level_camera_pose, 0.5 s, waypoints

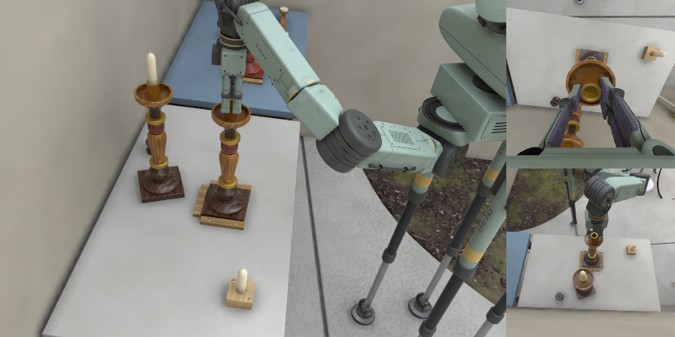R -5 626 937, 0 100 0, 0 0 -100, 31. Camera 978, 5 66 75, 100 -7 0
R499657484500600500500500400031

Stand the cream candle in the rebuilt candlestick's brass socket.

R499656484500600500499500400053
